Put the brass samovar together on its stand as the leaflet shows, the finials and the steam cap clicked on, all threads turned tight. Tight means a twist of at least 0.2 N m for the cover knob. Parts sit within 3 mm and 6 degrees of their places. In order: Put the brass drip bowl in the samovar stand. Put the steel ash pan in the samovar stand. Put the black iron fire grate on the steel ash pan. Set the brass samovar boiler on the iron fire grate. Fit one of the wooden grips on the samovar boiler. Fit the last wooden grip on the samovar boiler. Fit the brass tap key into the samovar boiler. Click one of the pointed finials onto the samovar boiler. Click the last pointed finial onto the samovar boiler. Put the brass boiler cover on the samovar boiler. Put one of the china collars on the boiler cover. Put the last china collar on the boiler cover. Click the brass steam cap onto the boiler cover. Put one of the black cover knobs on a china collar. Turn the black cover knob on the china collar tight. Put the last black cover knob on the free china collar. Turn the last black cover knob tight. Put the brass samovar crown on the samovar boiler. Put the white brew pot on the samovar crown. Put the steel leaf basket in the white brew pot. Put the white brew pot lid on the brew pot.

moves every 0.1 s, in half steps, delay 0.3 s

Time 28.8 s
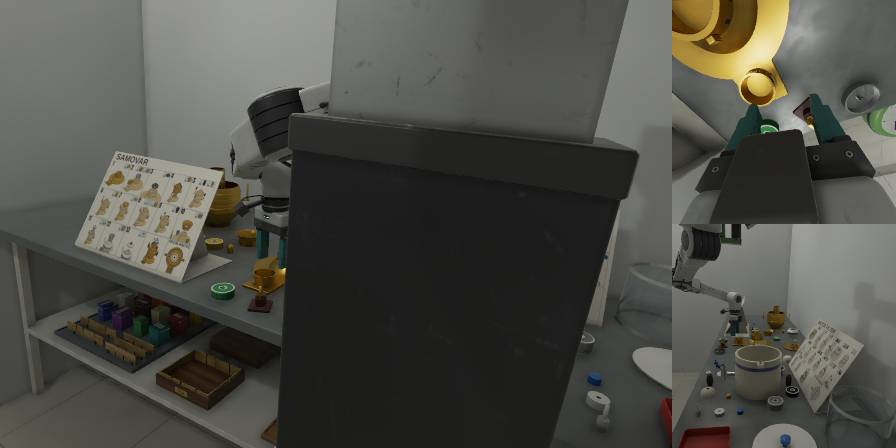C516 R472596487500600500572500430068e482509410

R530504448500540500500
R530504448499538498500
R532502447499538498500
R532502447500538500500
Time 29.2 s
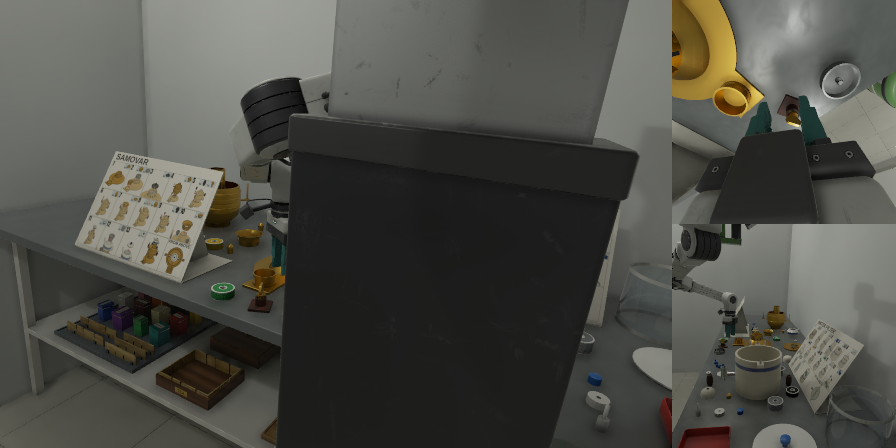C516 R480596474500600500545500411031e482506397

R530504448500538500500
R530508451500540500500
R523522460500540500500
R519534470499538498500
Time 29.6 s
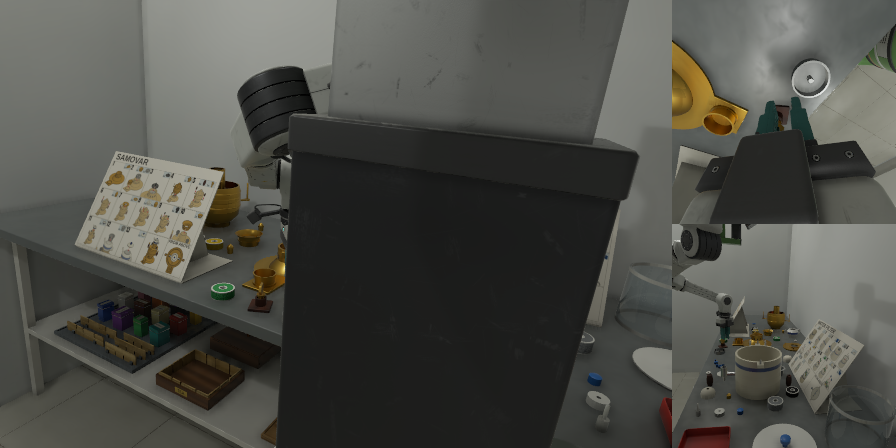C516 R485596465500600500522500402021e483504389

R512542485499534498500
R504542495500528500500
R500526500500518500500
R500508500
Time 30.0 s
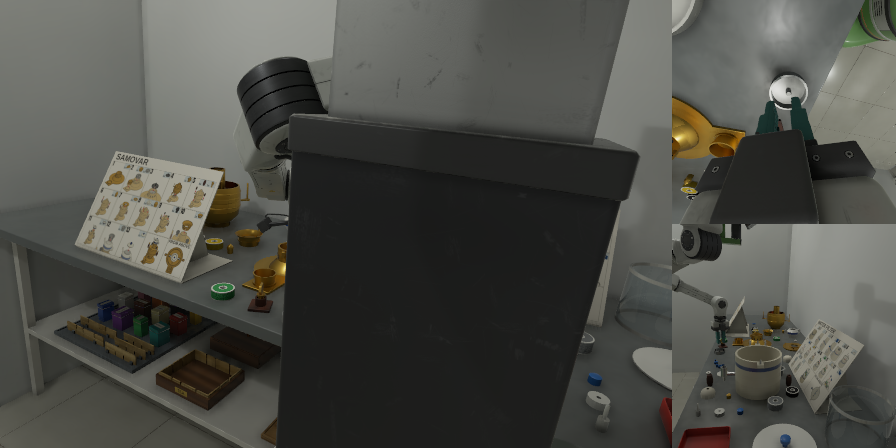C516 R491601456500600500493500400021e484502384

hold
hold
R493510497
R488522496
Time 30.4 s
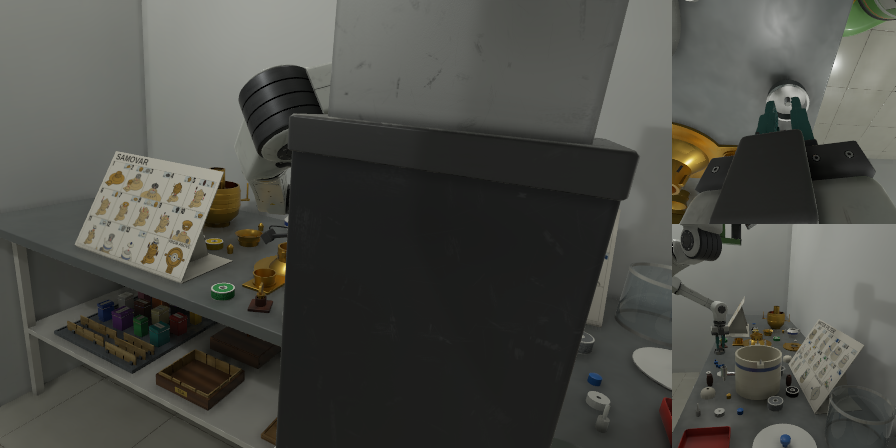C516 R491607455500600500478500402021e484504385

R491526497
R497526499501500502500
R500522500
R500516500
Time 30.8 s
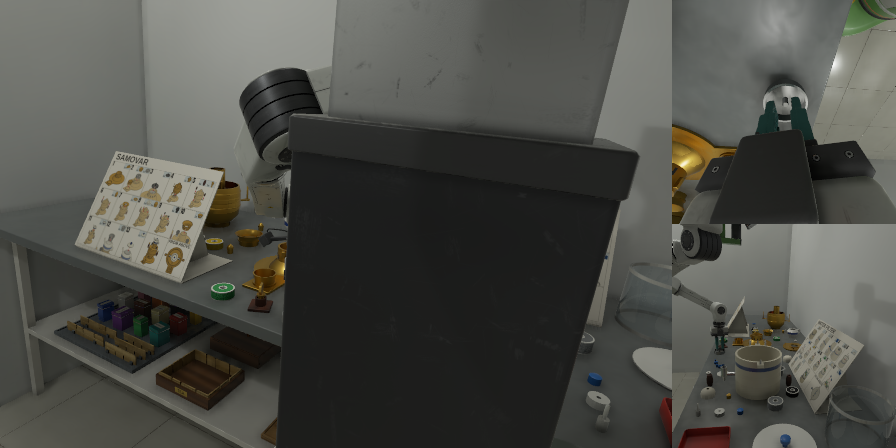C516 R490609455500600500479500402021e485505386

R500508500
hold
hold
R500500500500500500479
